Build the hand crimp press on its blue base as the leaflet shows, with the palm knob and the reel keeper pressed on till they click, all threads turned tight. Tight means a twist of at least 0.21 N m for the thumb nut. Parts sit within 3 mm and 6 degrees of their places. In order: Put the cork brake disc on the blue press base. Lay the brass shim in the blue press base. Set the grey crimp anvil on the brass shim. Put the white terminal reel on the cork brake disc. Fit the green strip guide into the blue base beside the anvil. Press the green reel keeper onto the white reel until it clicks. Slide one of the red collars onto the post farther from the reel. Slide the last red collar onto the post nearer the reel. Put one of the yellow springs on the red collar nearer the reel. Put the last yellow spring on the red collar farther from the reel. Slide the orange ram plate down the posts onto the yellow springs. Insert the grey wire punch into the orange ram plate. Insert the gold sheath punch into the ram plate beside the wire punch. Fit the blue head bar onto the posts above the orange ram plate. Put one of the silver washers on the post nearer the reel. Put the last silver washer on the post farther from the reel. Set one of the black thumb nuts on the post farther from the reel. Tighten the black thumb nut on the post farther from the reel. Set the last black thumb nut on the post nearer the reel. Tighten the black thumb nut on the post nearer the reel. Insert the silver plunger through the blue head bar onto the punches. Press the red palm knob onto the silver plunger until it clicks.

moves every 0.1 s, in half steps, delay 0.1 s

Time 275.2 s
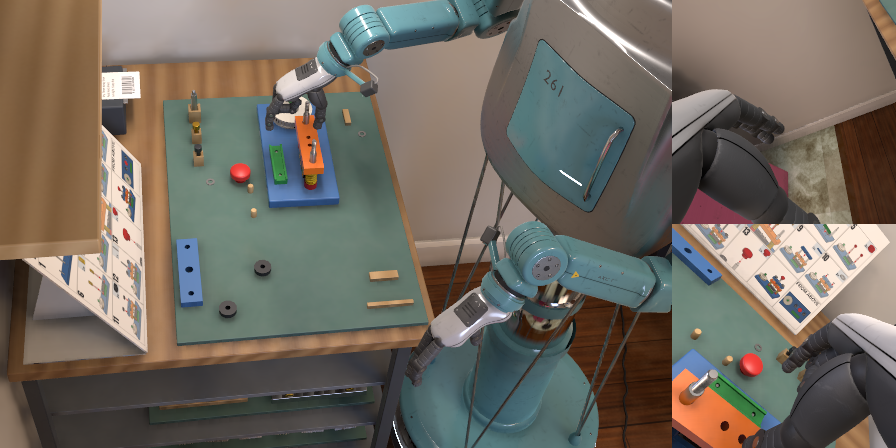C549 R501801563497600501401497484047t515504625i515590626m506544575e587762606 L563799442500600500583500555097t515512623i521394624m504394625e653773461

R390526509t500511500i500491500
R390526509498498499500t500510500i500490500
R393524509498498499500t500509500i500489500
R399524509t500508500i500488500
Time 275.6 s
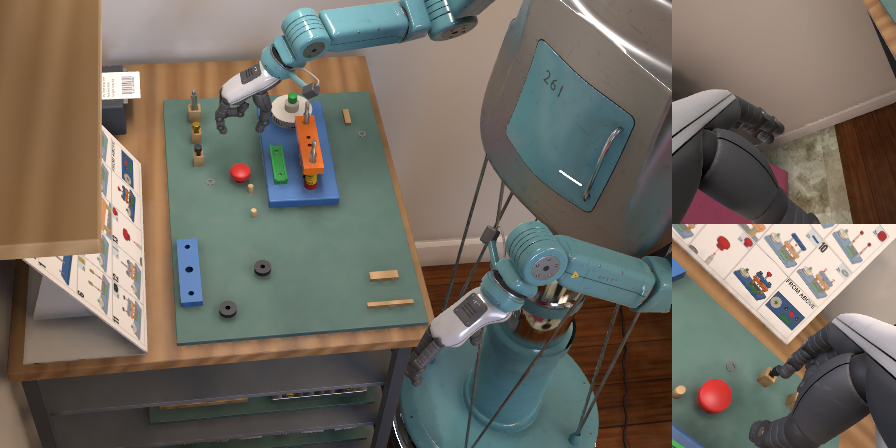C549 R478807565499600500401499484030t515517625i515580626m506544575e567762601 L563799442500600500583500555097t515512623i521394624m504394625e653773461

R424528506500500500500t501502499i501495499m500500499
R456534502t501511497i501487497m500500497
R483528501t500499500i500497500m501500500
R494514500t500507499i500491499m500500499
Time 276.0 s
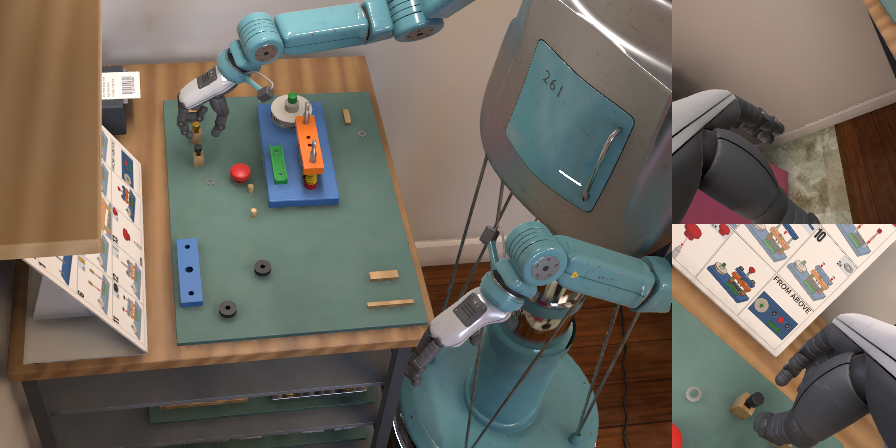C549 R461814566500600500401500483013t516527623i516566624m506544573e553759594 L563799442500600500583500555097t515512623i521394624m504394625e653773461

R500504500t499497501i499504501m500500502
hold
Rt500497501
R498502499
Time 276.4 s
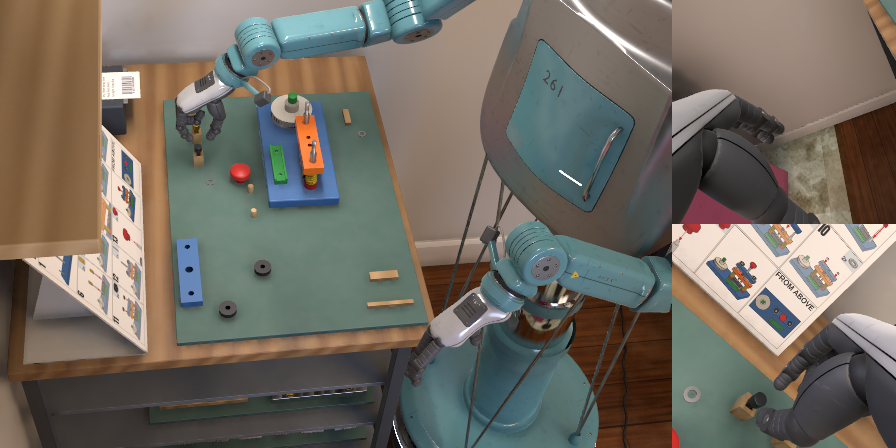C549 R461814566500600500401500483013t515527624i515566625m506544574e553759594 L563799442500600500583500555097t515512623i521394624m504394625e653773461

R495510496
R494518492
R495526493
R498528499
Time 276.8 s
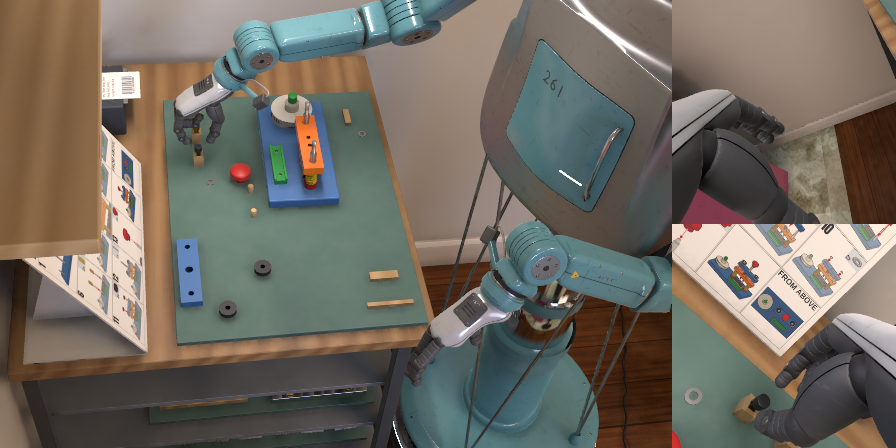C549 R460816565500600500401500483016t515525625i515568625m506544575e552760593 L563799442500600500583500555097t515512623i521394624m504394625e653773461

R499518502
hold
hold
Rt500502500
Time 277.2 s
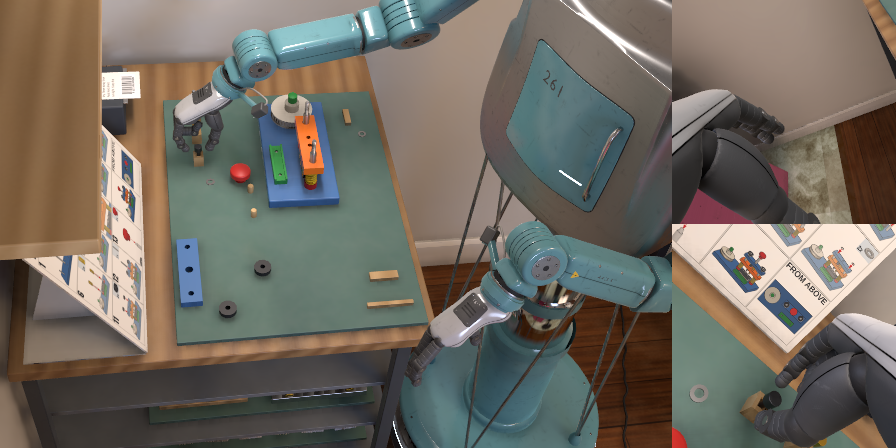C549 R460820565500600500401500483016t515525625i515568625m506544575e552760591 L563799442500600500583500555097t515512623i521394624m504394625e653773461

Rt500506500i500495500
Rt500506500
Rt500506500
Rt500505500i501495500
Rt500505500i501495500
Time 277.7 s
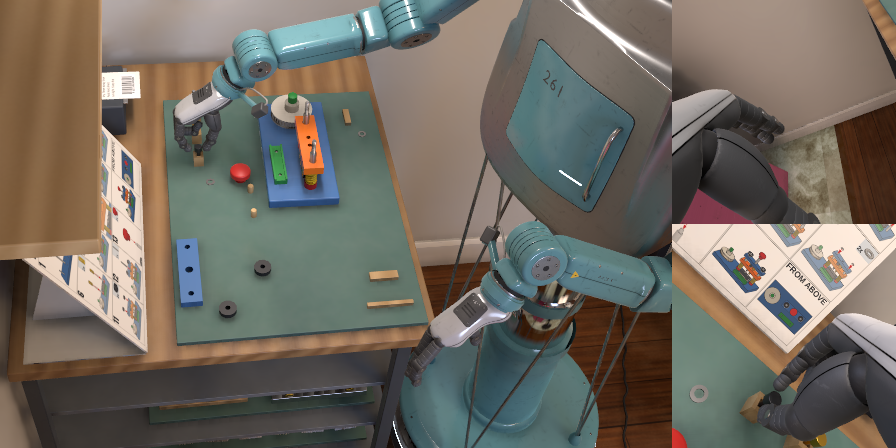C549 R460820565500600500401500483006t515532625i515563625m506544574e552760591 L563799442500600500583500555097t515512623i521394624m504394625e653773461

Rt500505500
Rt500502500i500495500
Rt500503499i500497499
Rt501507498i501494498m500500497
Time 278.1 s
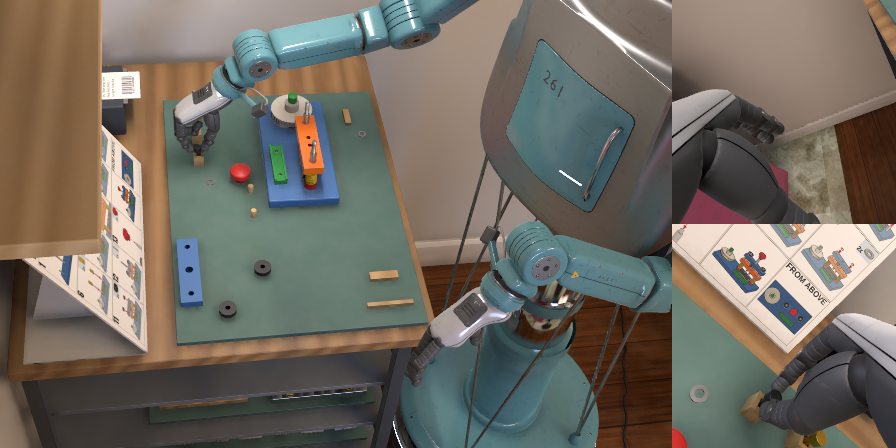C549 R460820565500600500401499483003t515534625i516560626m506544574e552760591 L563799442500600500583500555097t515512623i521394624m504394625e653773461

Rt501509497i501493497
R500490500t500510497i501492498m500500497
R500474500m500500497
R500460500t500508498m500500497
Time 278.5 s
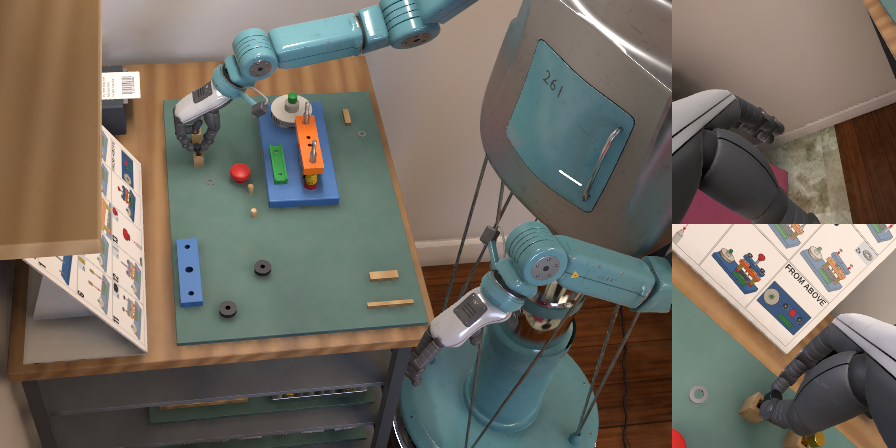C549 R460819565499600500401499483001t515535624i516560625m506544572e552760592 L563799442500600500583500555097t515512623i521394624m504394625e653773461

R500454500m500500497
R500456500
R500462500m500500497
R500474500
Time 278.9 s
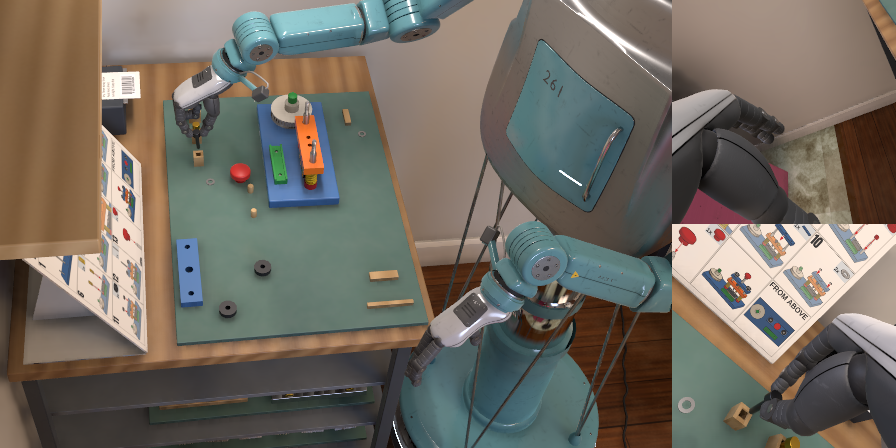C549 R460810565499600500401499483002t515535625i516559626m506544569e552759594 L563799442500600500583500555097t515512623i521394624m504394625e653773461

R500486500
Rt501509497m500500497
R500500500
hold
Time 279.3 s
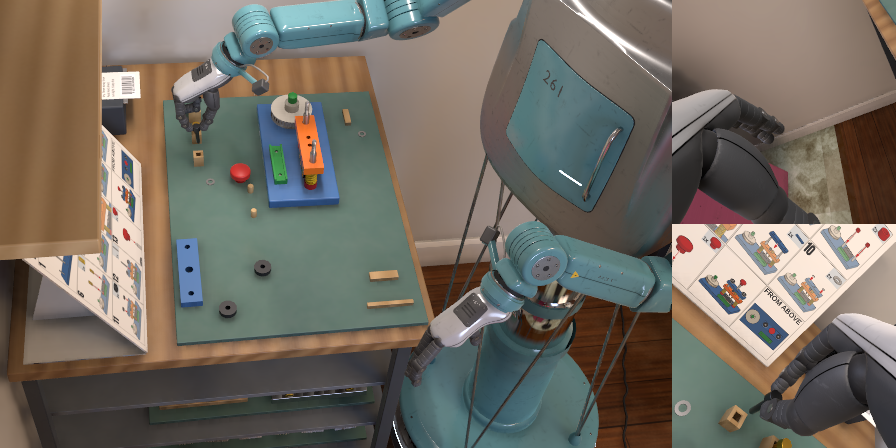C549 R460807565499600500401499483002t515535625i516559626m506544565e552758595 L563799442500600500583500555097t515512623i521394624m504394625e653773461

R506498500500498500500m500501498
R524490499500492500500
R547480500500486500500
R575474501499478502500
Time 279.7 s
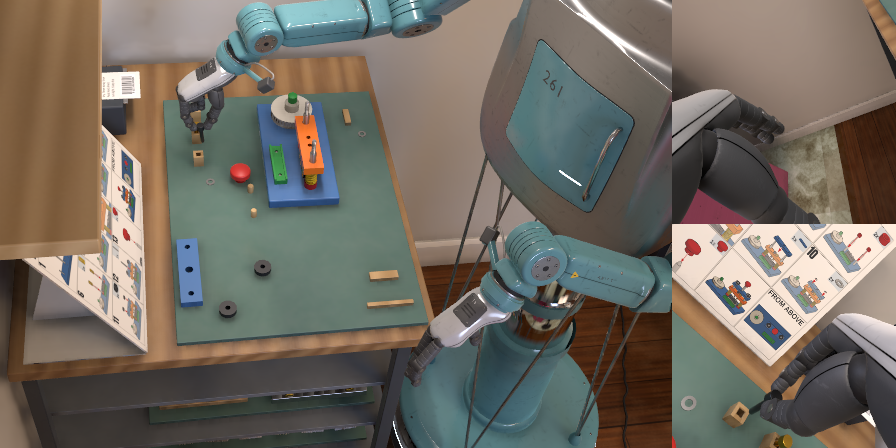C549 R465805565499600500402499478002t515535624i516559626m507545563e555758599 L563799442500600500583500555097t515512623i521394624m504394625e653773461

R598472499497472503500
R608474499497468503500
R609474498499468502500
R609474498497468500500
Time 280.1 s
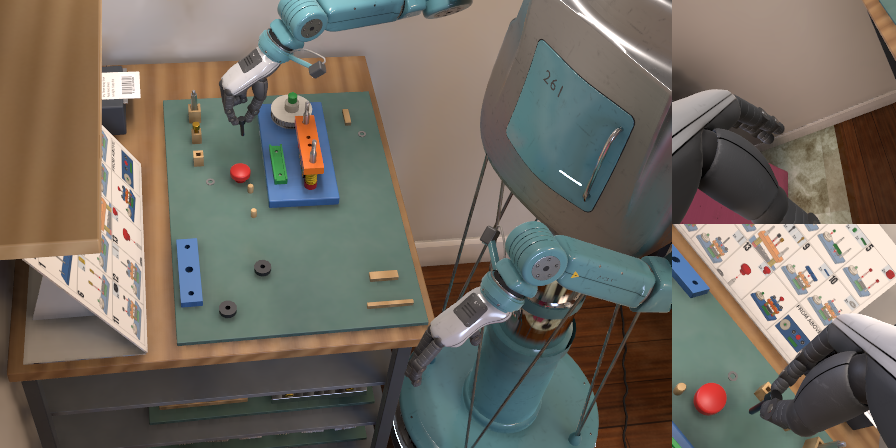C549 R483800565497600498408497461002t515535624i516559626m507545563e567757610 L563799442500600500584500555097t515512623i521394624m504394625e653773461

R609474498497468500500
R602474500499468502500
R589482500499472502500
R558506499497482500500
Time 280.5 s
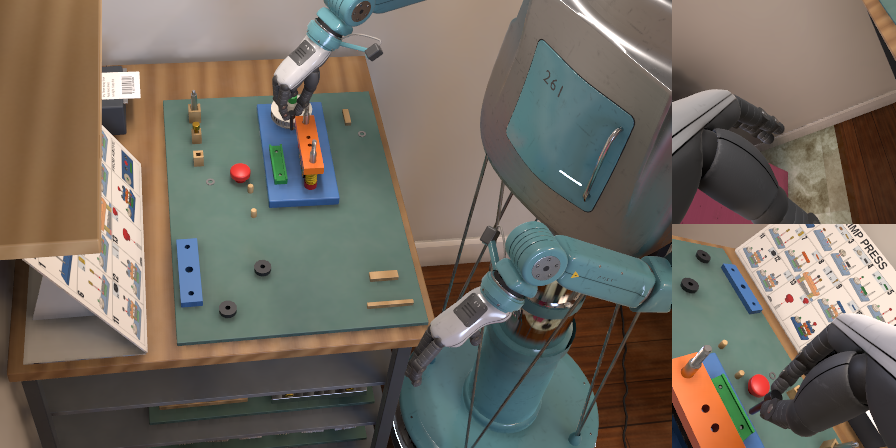C549 R505794565496600497419495441002t515535624i516559626m507545563e583749622 L563799442500600500583500555097t515512623i521394624m504394625e653773461

R528524500498492499500
R508522499
hold
hold
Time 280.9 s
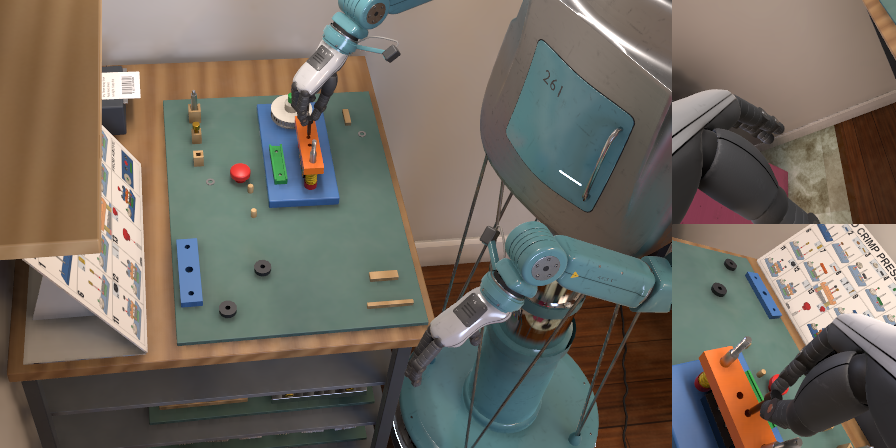C549 R511798564496600496423494436002t515535624i516559626m507545563e589747624 L563799442500600500583500555097t515512623i521394624m504394625e653773461

hold
hold
R502504501
R502508501
R502514501500500503500
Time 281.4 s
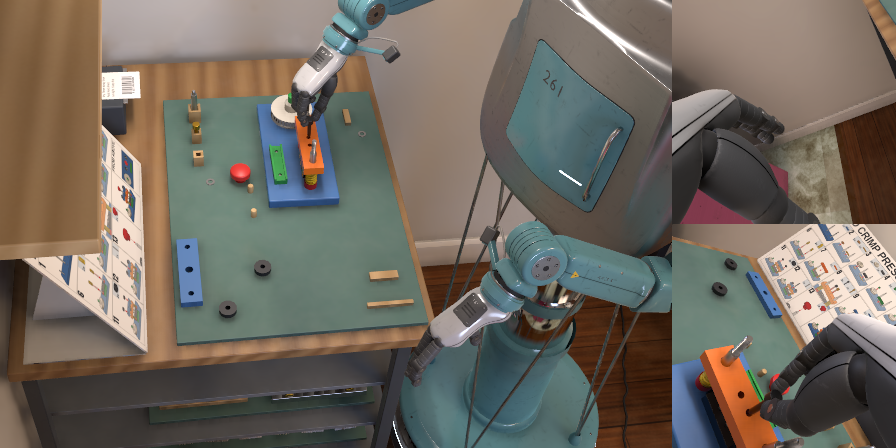C549 R511798565496600496423495437002t515535624i516559626m507545563e589747624 L563799442500600500583500555097t515512623i521394624m504394625e653773461

R500524500
R500534500500500500500
R498536499
R498528499t501508498i501491497
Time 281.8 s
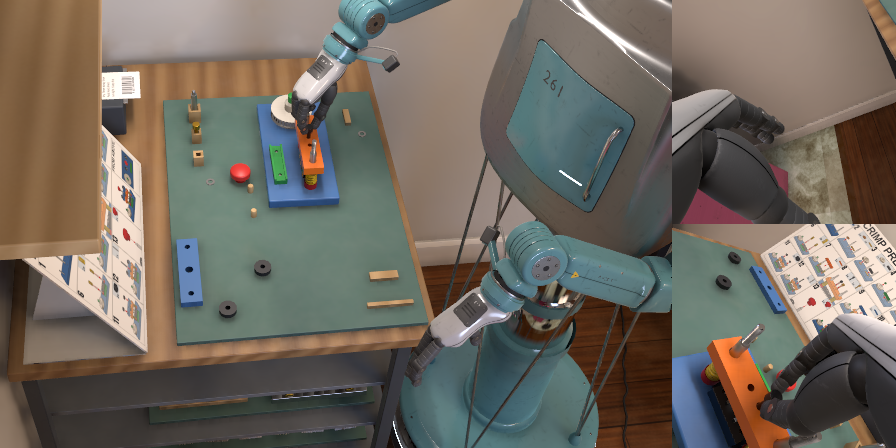C549 R511805565496600496423494436002t515535624i516559626m507545563e590749622 L563799442500600500583500555097t515512623i521394624m504394625e653773461

R501516498
hold
hold
hold
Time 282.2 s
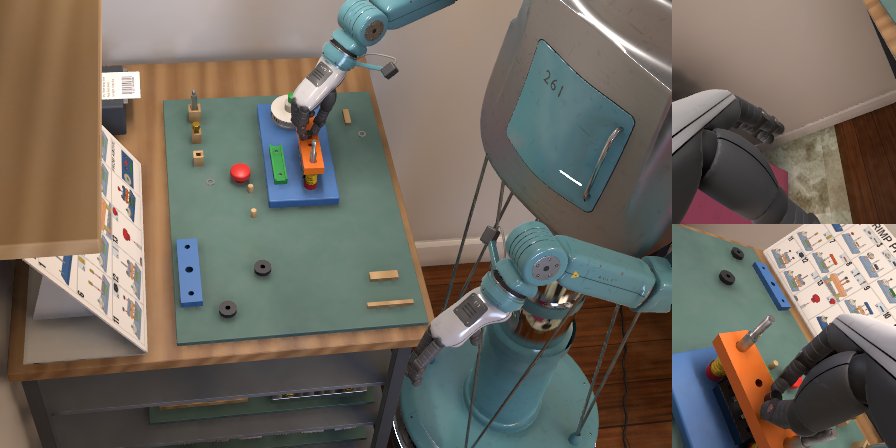C549 R511806564495600496423494436002t515535624i516559626m507545563e590749622 L563799442500600500583500555097t515512623i521394624m504394625e653773461

Rt501506498i501494498
Rt500502499i500498499
Rt500499500i500501500
Rt500498500i500501500
Rt500497500i500501500
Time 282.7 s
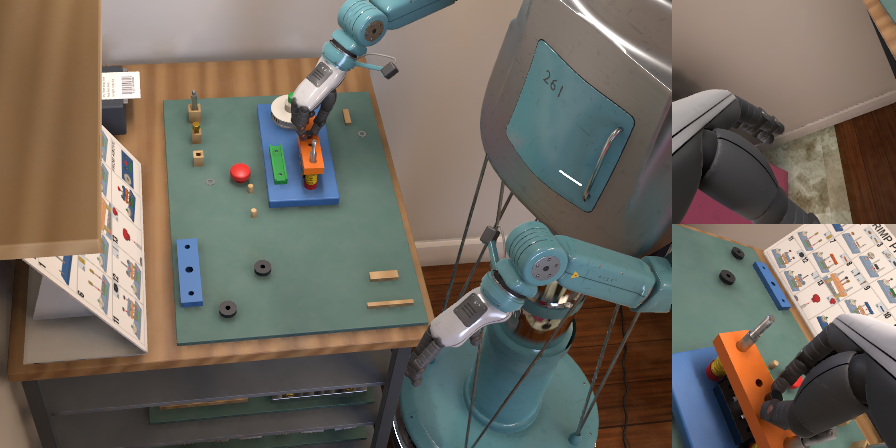C549 R511807564496600496423494436003t515535624i515560626m507545563e590749622 L563799442500600500583500555097t515512623i521394624m504394625e653773461

Rt500497500i500502500
Rt500493500i499505499m500500502
Rt500489500i499508499m500501504
Rt501489501i500506500m500499506
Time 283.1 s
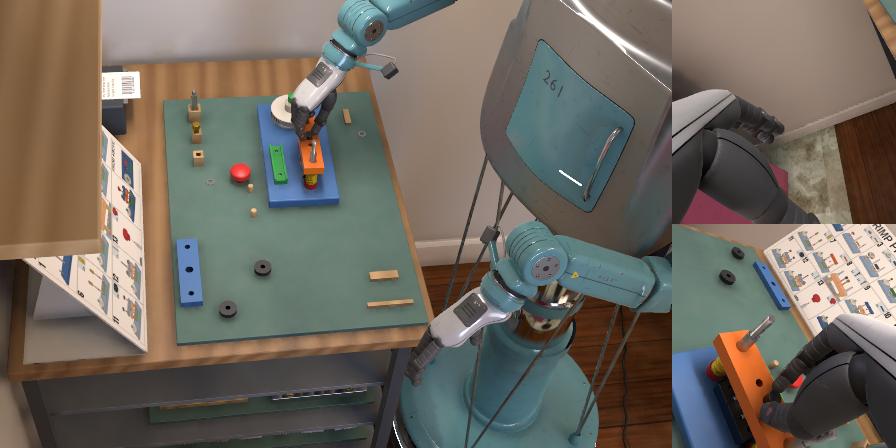C549 R511807564496600496423494436006t515533624i515563626m507545563e590749622 L563799442500600500583500555097t515512623i521394624m504394625e653773461

Rt500490500m500497506
R500498500m500498506
R500478500t500498500m500500505
R497452500t500503500
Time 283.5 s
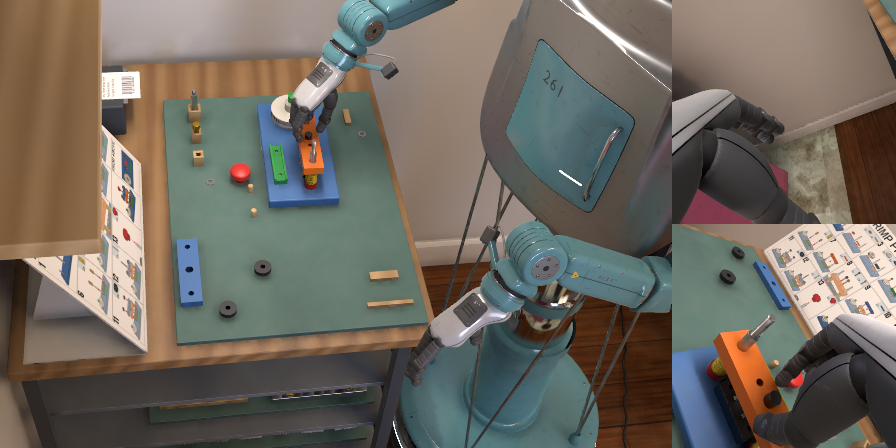C549 R511807564496600496423494436020t515521624i515569626m507543570e590749622 L563799442500600500583500555097t515512623i521394624m504394625e653773461

R483434504t500504501
R468432510t500504500m500500501
R440466518501500498500
R418506525503500497500
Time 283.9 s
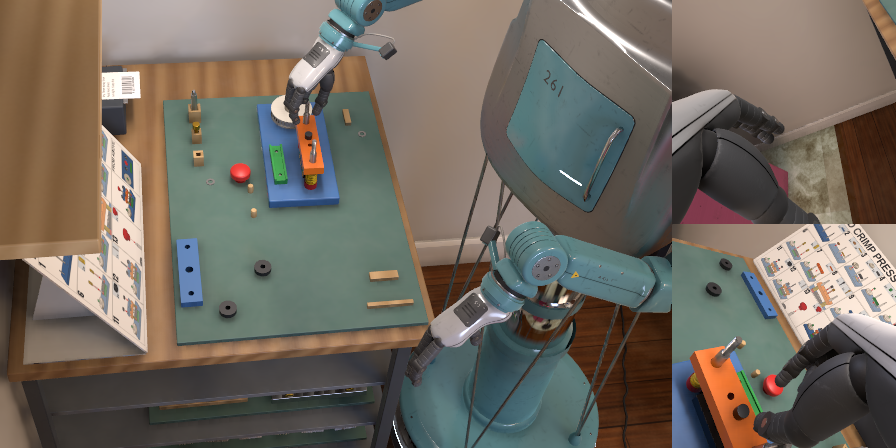C549 R507793566496600496423494436017t515524625i515569626m507544574e583745626 L563799442500600500583500555097t515512623i521394624m504394625e653773461

R405530529
R403536531501500498500
R406536531501500498500
R406536531504500498500e425504468
